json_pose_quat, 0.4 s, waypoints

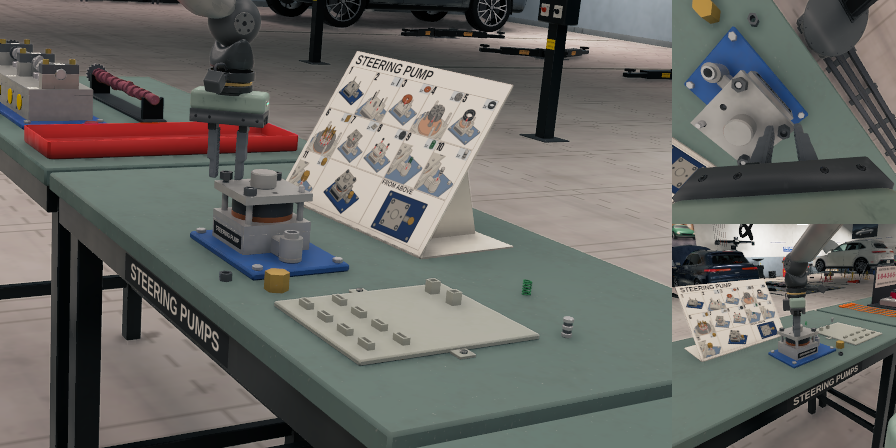R 518 82 109, 0 0 -100, -81 59 0, 28. Base. Camera -182 -1392 460, 50 83 -25, 86 -50 7
{"arm": {"position": [0.518, 0.082, 0.109], "rotation": [0.001, 0.452, -0.892, -0.001], "gripper": 0.028}, "base": [0.000, 0.000, 0.000]}

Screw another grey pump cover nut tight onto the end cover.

{"arm": {"position": [0.517, 0.082, 0.109], "rotation": [0.001, 0.802, -0.597, 0.000]}}
